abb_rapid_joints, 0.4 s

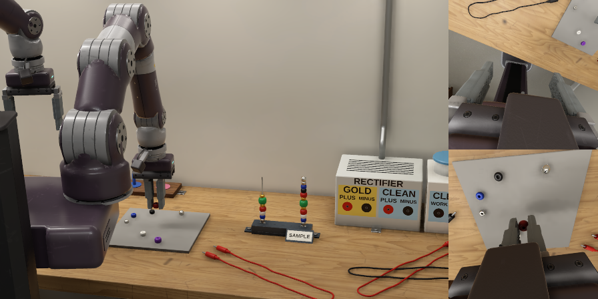R joints 8 45 18 97 0 20 -2, 456 -246 71, 1 0 -100, -10 -99 0, 16. L joints -34 5 19 103 0 54 34, 350 -3 316, 0 0 -100, 0 -100 0, 94. Torso joints 817. Base. Camera -1230 -461 823, 94 2 -34, 1 -100 -3
T_ROB_R: MoveAbsJ [8.2,44.8,17.5,97.0,-0.1,20.2,-2.1], vmax, fine, tool0;
T_ROB_R: g_MoveTo 16.5;
T_ROB_L: MoveAbsJ [-33.6,4.6,18.5,102.8,0.0,54.2,33.6], vmax, fine, tool0;
T_ROB_L: g_MoveTo 94.0;
Set_torso [817.2];
Set_base [0.0,0.0,0.0];

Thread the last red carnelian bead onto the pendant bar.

T_ROB_R: MoveAbsJ [18.5,39.9,15.3,97.9,0.6,26.3,-2.3], vmax, fine, tool0;
T_ROB_R: g_MoveTo 13.7;
